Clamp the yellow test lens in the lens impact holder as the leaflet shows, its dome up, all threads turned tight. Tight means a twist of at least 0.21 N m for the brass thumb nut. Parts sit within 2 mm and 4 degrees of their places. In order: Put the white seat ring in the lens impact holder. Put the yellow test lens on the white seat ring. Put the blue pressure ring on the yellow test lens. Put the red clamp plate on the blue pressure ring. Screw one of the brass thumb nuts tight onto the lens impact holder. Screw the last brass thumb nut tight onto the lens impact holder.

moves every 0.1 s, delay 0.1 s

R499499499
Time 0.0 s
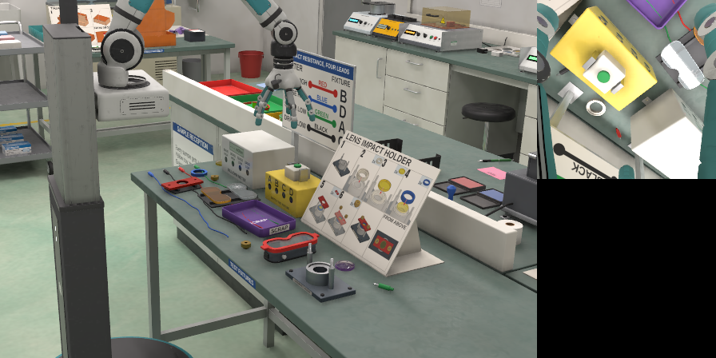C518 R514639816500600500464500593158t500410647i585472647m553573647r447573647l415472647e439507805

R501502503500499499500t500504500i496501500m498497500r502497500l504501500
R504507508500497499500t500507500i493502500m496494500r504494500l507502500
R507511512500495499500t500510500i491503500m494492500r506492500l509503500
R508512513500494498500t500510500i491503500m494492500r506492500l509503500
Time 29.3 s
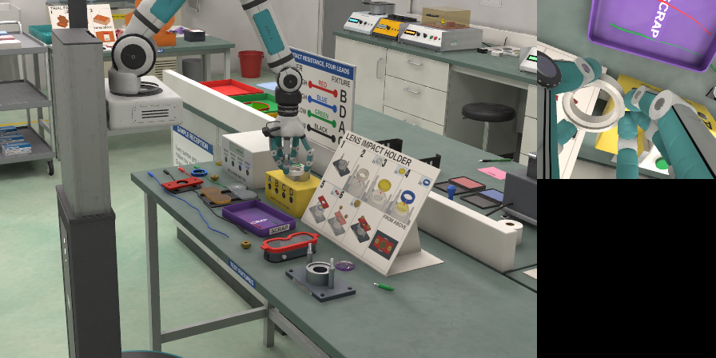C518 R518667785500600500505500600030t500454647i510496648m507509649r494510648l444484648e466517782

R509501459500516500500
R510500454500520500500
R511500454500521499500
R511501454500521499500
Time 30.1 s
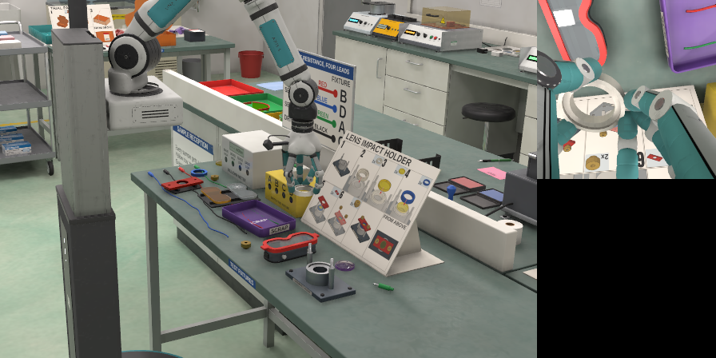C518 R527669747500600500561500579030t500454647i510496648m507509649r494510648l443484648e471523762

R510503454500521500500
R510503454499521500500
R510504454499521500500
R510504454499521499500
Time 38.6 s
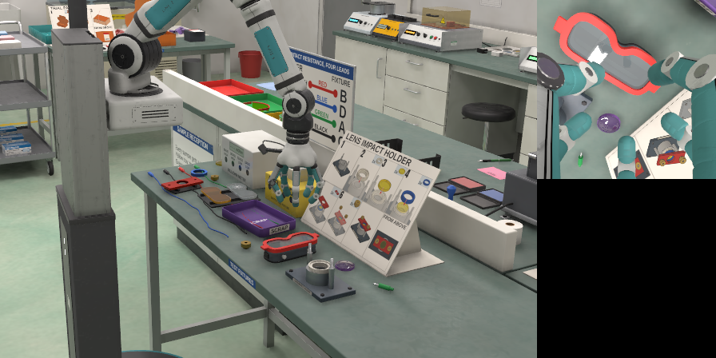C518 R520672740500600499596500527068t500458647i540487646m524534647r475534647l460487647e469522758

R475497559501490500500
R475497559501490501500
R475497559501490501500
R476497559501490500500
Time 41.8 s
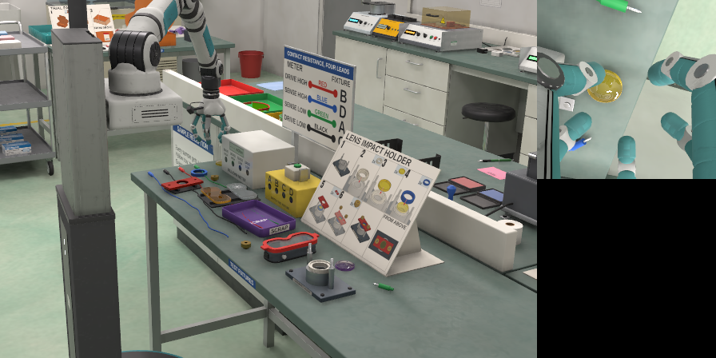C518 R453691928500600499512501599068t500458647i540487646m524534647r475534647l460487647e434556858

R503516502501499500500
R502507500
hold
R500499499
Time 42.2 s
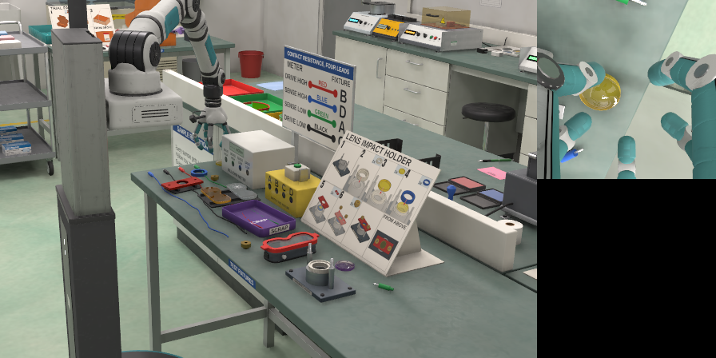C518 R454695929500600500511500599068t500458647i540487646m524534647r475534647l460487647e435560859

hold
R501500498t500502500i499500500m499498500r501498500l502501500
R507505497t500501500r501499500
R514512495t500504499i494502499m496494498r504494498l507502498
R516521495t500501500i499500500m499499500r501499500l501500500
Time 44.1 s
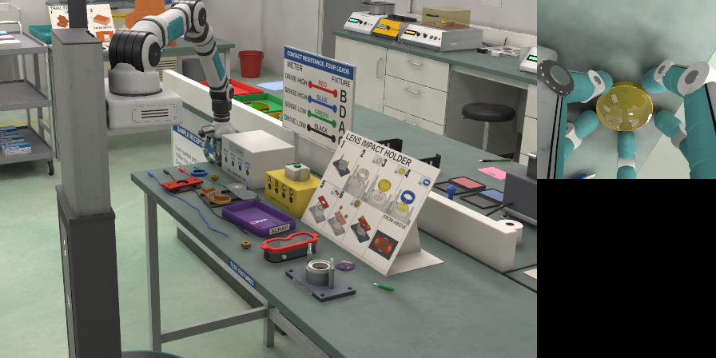C518 R462708927500600500511500599050t500468647i531490646m519527646r480527646l468490646e440571861

Rt500499500i496501500m498496500r500501500l504501500
Rt500499500i495502500m500501500l499500500
Rt500504499i497501499m498498499r502496499l503501499
Rt500508498i493503497m495494497r505492497l508503497
hold
R499499498i493502497r505493497
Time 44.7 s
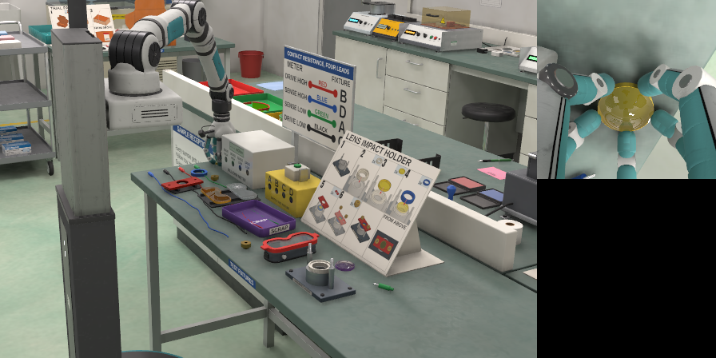C518 R462708927500600500511500599046t500470647i528491646m518525646r481526646l470490646e440571861

R497490498
R493478498
R489461499
R487449497500498500500
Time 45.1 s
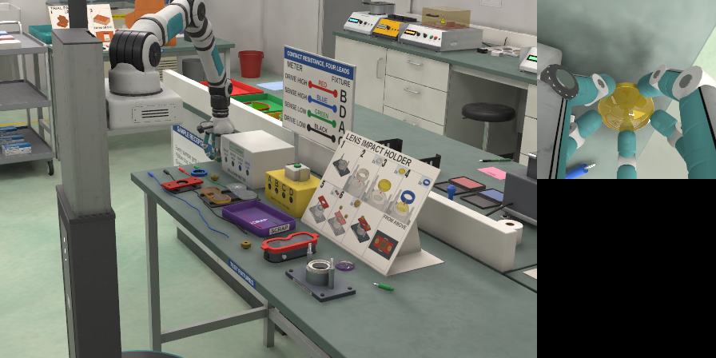C518 R459700927500600500511500599046t500471647i528491646m518525646r481526646l470490646e438563859

R487441493
R489439486500498500500
R496446471500498500500
R504458456499498500500
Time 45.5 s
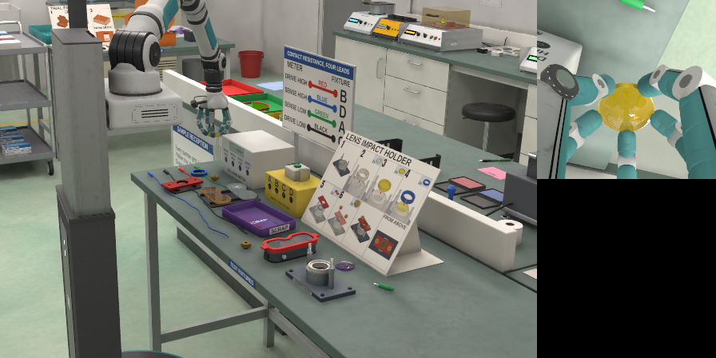C518 R455675921500600501508499600046t500471647i528491646m518525646r481526646l470491646e434540850

R513475444499498500500
R519489439
R521498437499498500500
R521500437
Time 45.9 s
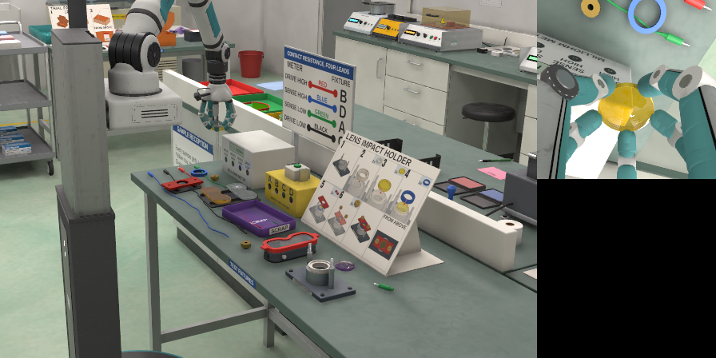C518 R462669896500600501505499600046t500471647i528491646m518525646r481526646l470491646e437526837

R521500437500498500500
R521499437500498500500
R522500437499498500500
R522500437499498500500
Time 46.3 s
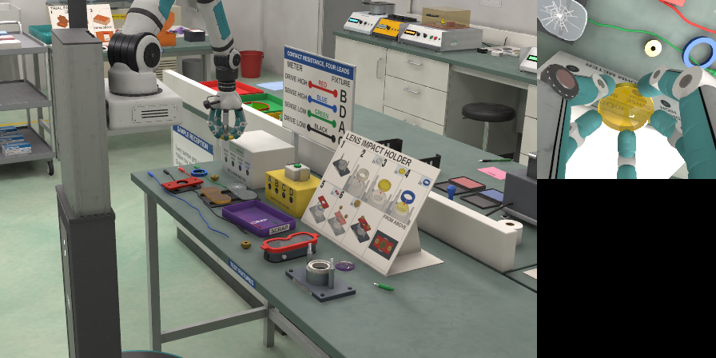C518 R472669869500600501502499600046t500471647i528491646m518525646r481526646l470491646e443518825

R521500437499498500500
R521500437
R521500437499498499500
R522500437
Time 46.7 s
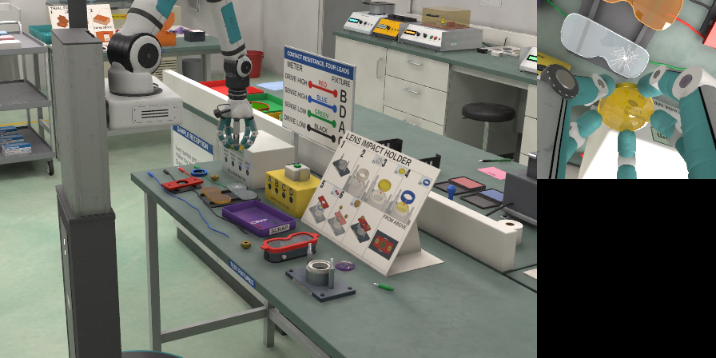C518 R481669842500600501499499600046t500471647i528491646m518525646r481526646l470491646e450514812

R522500437500498500500
R522500438500498500500
R522500437499498499500
R522500437499498499500
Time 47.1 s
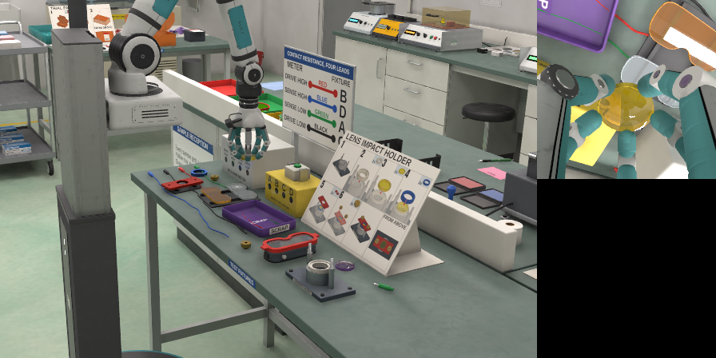C518 R490670815500600501496499600046t500471647i528491646m518525646r481526646l470491646e456512798

R522500437499498499500
R522500437499498500500
R522500437499498500500
R523500437
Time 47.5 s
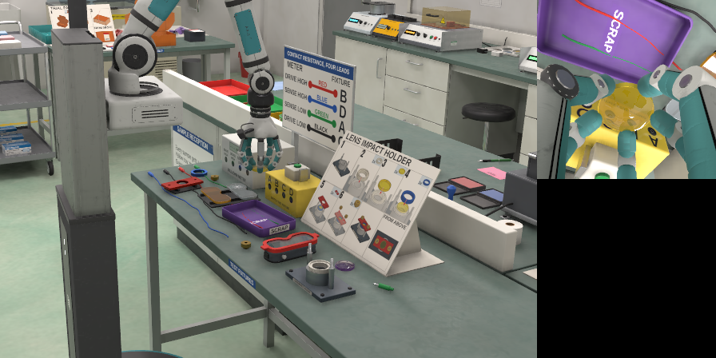C518 R500670788499600501493498600046t500471647i528491646m518525646r481526646l470491646e462513783

R523501437499498499500
R523500437
R522500437498498500500
R522500437498498500500
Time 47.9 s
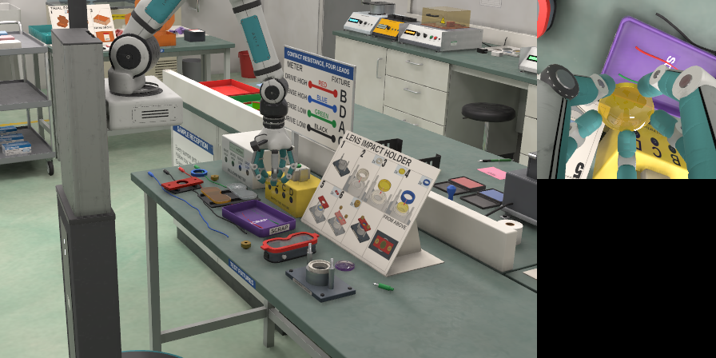C518 R509670761500600501491499600046t500471647i528491646m518525646r481526646l470491646e465516768

R523500437499498500500
R523500437499498500500
R522500437499498499500
R522500437499498499500
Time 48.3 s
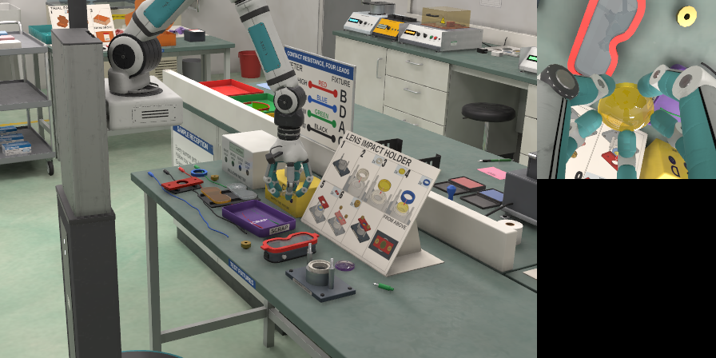C518 R519671734500600501487499599046t500471647i528491646m518525646r481526646l470491646e468522754

R522500438499498500500
R522501438499498500500t500506497i495502498r506493497l508502497
R521503438
R521506440499499500500
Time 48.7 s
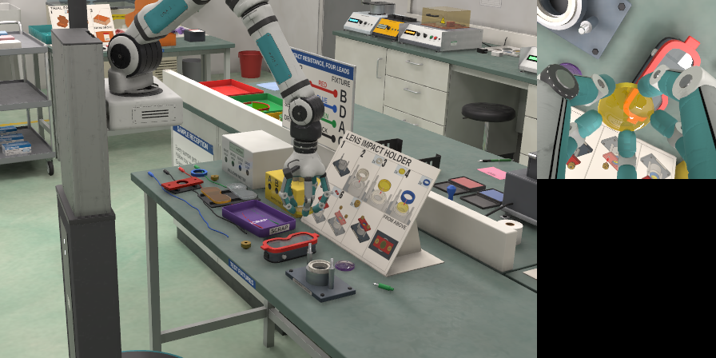C518 R528672706500600501485499599046t500471646i528491646m518525646r482527646l470491646e471532741

R519514447499498500500
R515523456499498499500
R510528470
R506529483499499499500
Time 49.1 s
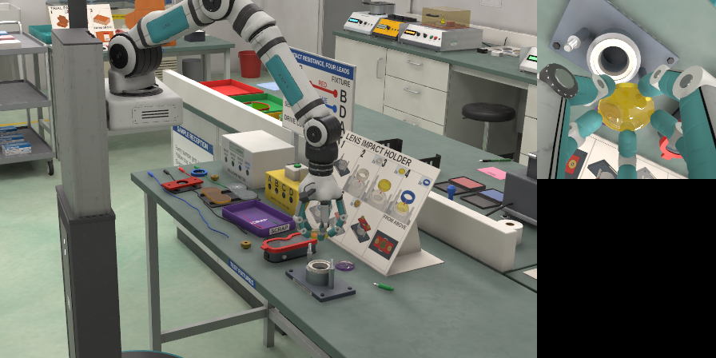C518 R535681687499600501483499598045t500471646i528491646m518525646r482527646l470491646e476548730

R503523492
R501516497
R500507499
R499502501
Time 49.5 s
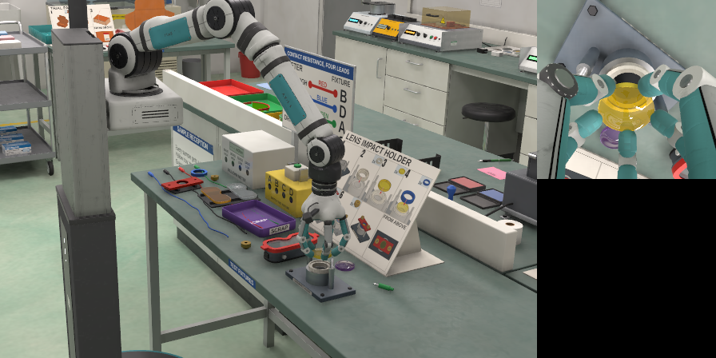C518 R536689684500600500482500598045t500471646i528491646m518525646r482527646l470491646e478555728

hold
hold
R499503500
R498508500
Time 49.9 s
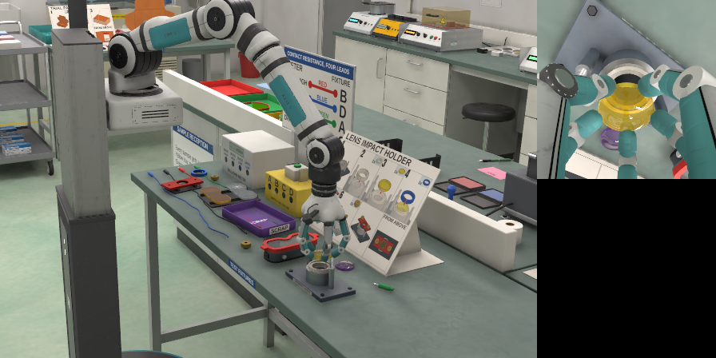C518 R536690684500600500482500598045t500471646i528491646m518525646r482527646l470491646e478555728

R497510501
R498510501
R499507501
R499504500
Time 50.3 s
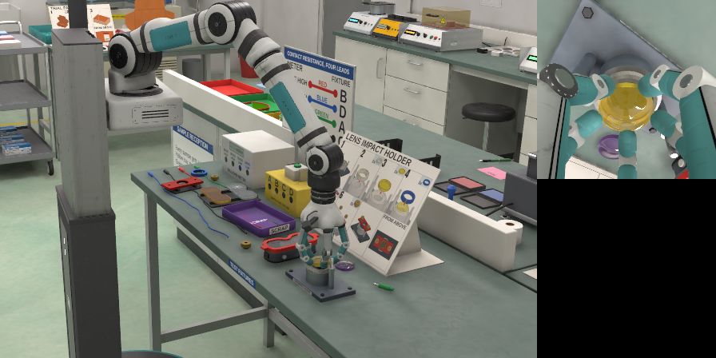C518 R536694684500600500482500598045t500471646i528491646m518525646r482527646l470491646e479559727

R499502501
hold
R499499502
R498499502
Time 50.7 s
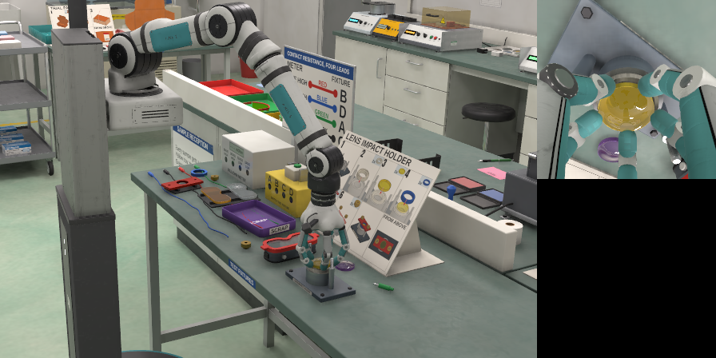C518 R536695684500600500482500598045t500471646i528491646m518525646r482527646l470491646e479559727

R497500500
R497500499
R499499498
R501498499
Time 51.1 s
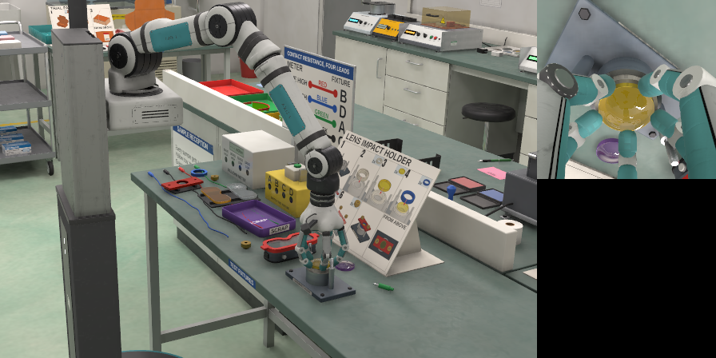C518 R536695684500600500482500598045t500471646i528491646m518525646r482527646l470491646e479559727

hold
R500499502
R499499502
R498499501i494502498r504492497l507501498
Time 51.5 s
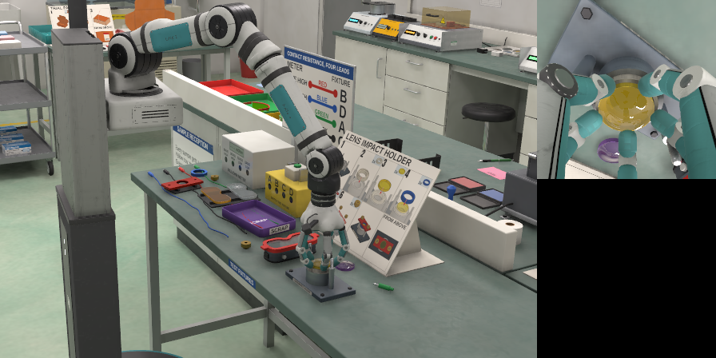C518 R536695684500600500482500598045t500471646i528491646m518525646r482527646l470491646e479559727

hold
hold
hold
Rt500503499i497501499m498497499r503496499l504501499
Rt500501500i500500501m500499500r501500500l500501500
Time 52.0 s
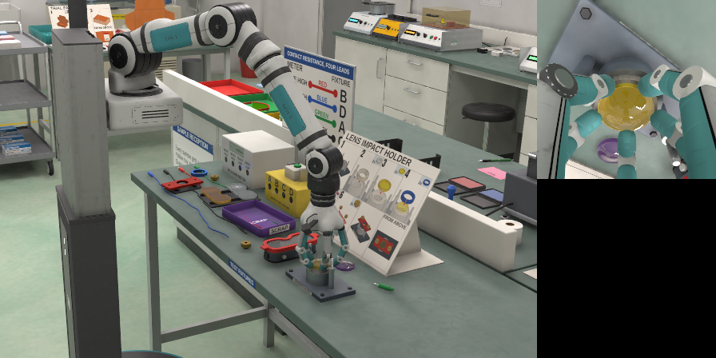C518 R536695684500600500482500598046t500471646i528491646m518525646r481526647l470490647e479559727

Rt500499500i501500500m500501500r500501500l499500500
R498499500m500501500
Rt500499499i501500499m500501499r499500499l499499499
Rt500499500m501501500r499501500l499499500
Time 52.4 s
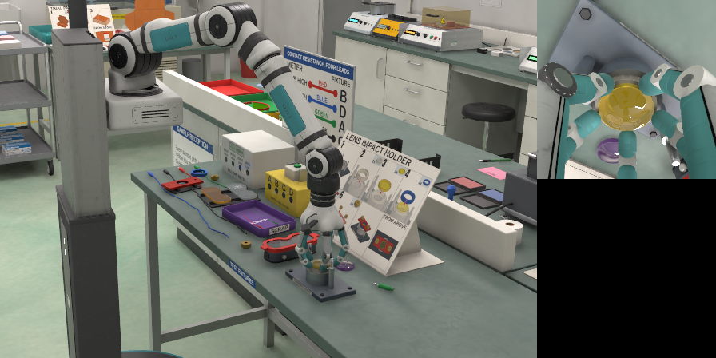C518 R536695684500600500482500598049t500469646i529491647m519527646r481528647l468490646e479559727

Rt500495500i505498500m503504500r497504500l495498500
Rt500491500i509497500m505507500r495506500l492497500
Rt500489500i511496500m507509500r493508500l490497500
Rt500488500i512496500m507509500r493509500l489497500
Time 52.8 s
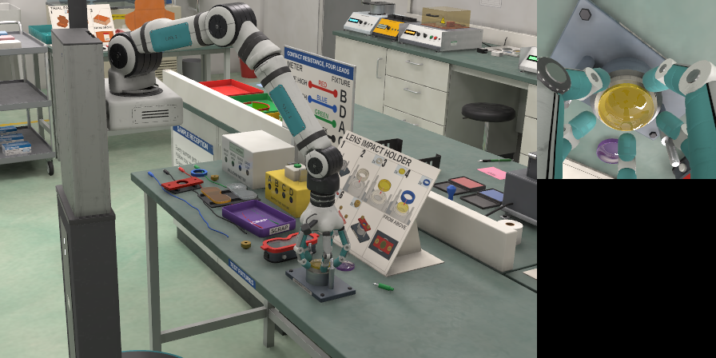C518 R536695684500600500482500598065t500460646i537488646m523533646r476533647l461487646e479559727

Rt500490500i510496500m506508500r494508500l491497500
hold
Rr499502500
hold
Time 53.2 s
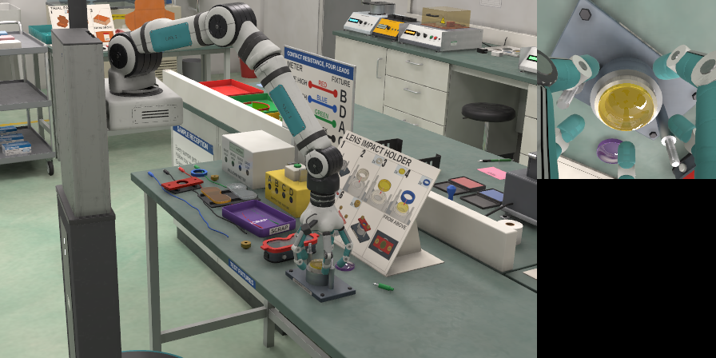C518 R536695684500600500482500598084t500450646i547484646m529540646r471541647l453485646e479559727

Ri501500500
R499498501
R499493501
R499483500
R498471503
R496458508
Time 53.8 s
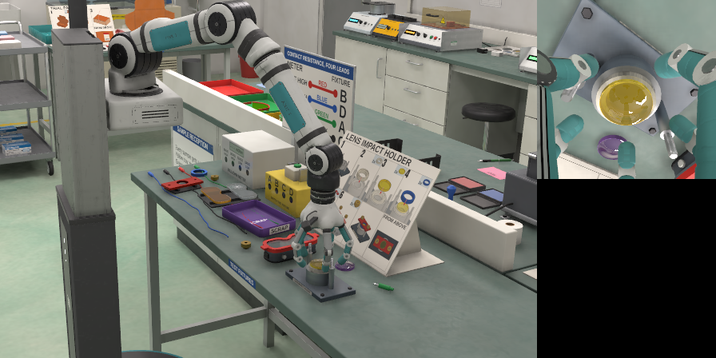C518 R536691684500600500482500598084t500450646i547484646m529541646r471541647l452484646e478554728

R490456521
R483463537
R477476550
R474489556
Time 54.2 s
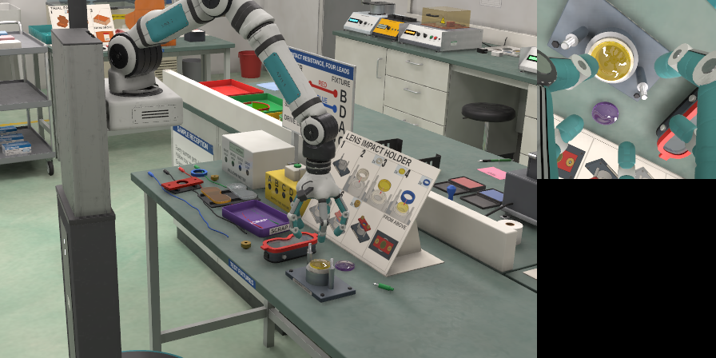C518 R531674696501600499482501598084t500450646i547484646m529541646r471541647l452484646e472535737

R473498558
R474501558
R474502558
R473502558
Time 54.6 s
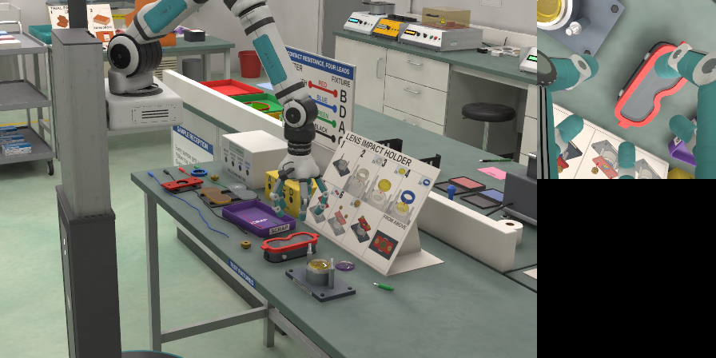C518 R520674721500600499482501598084t500450646i547484646m529541646r471541647l452484646e469525749

R472502558
R473502558
R473502558
R473502557
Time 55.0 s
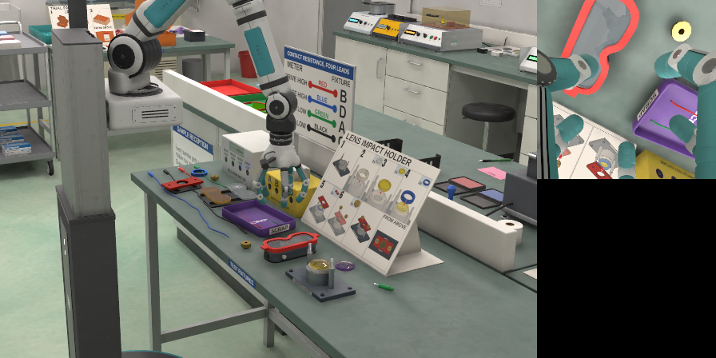C518 R509675746500600499482501598084t500450646i547484646m529541646r471541647l452484646e467519761

R473502557
R474502557
R474503558
R474502558
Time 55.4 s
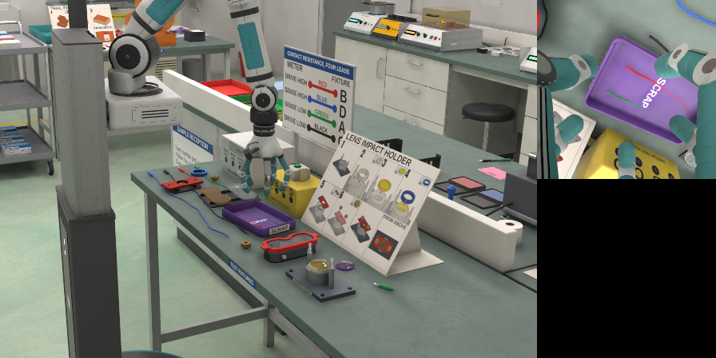C518 R498676771500600499482501598084t500450646i547484646m529541646r471541647l452484646e466516776

R473502557
R473502557
R474502558
R474503558
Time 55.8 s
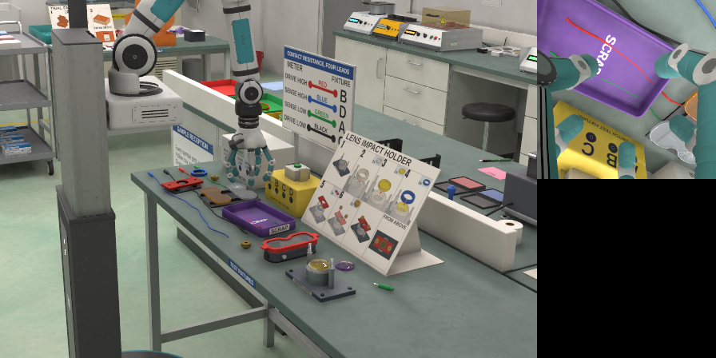C518 R486677797500600499482501598084t500450646i547484646m529541646r471541647l452484646e463515793

R474503558
R474502557
R474502557
R474503558
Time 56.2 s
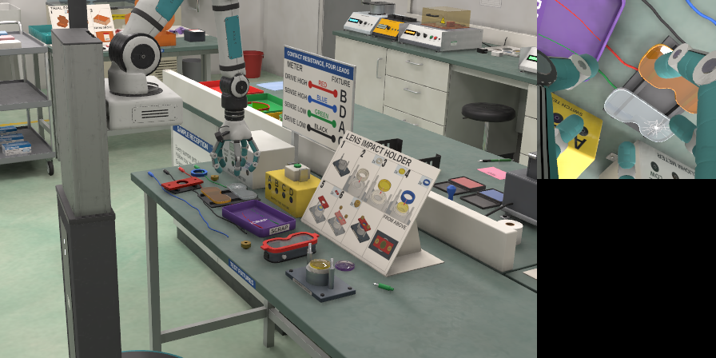C518 R476678822501600499482501598084t500450646i547484646m529541646r471541647l452484646e455517811

R474503558
R474502558
R474502558
R474503558
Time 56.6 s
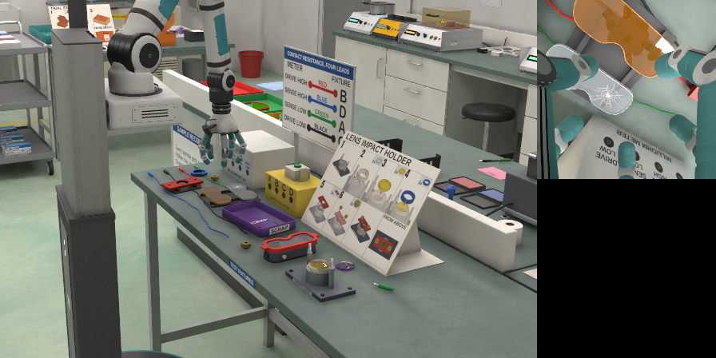C518 R464680847501600499482501598084t500450646i547484646m529541646r471541647l452484646e445520826

R473506557
R473509556
R473513552
R474517546
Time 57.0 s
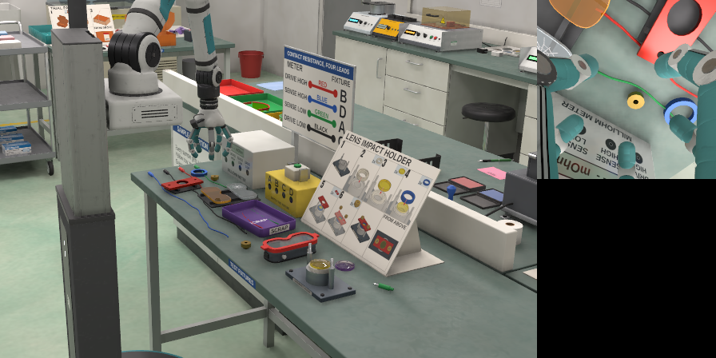C518 R453683872501600499482501598084t500450646i547484646m529541646r471541647l452484646e436527839

R477519538
R481519529
R486516520
R491511513
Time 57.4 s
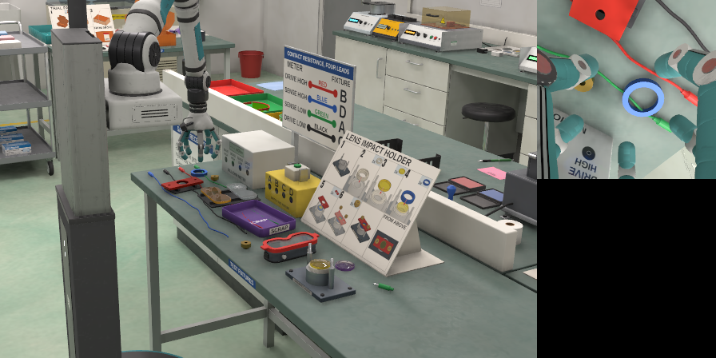C518 R443692887500600499482501598084t500450646i547484646m529541646r471541647l452484646e432536848

R494506507
R497502502
hold
hold
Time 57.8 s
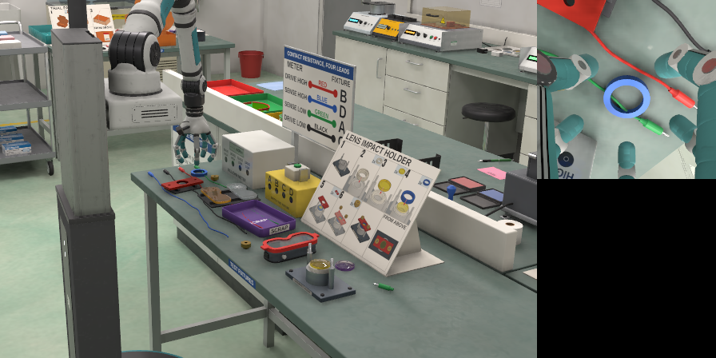C518 R441694890500600500482500598084t500450646i547484646m529541646r471541647l452484646e431538850

hold
hold
R500499498
R501499497
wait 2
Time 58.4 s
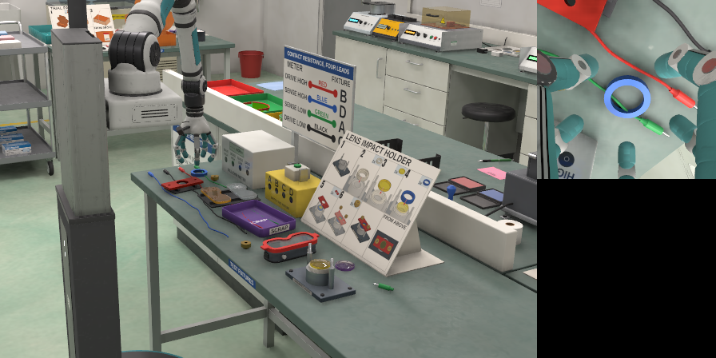C518 R442694889500600500482500598084t500450646i547484646m529541646r471541647l452484646e431538850

hold
R502507505t500503500i497501500m498497500r502497500l503501500
R504515511t500505500i495502500m497496500r503496500l505502500
R505523512r503496500
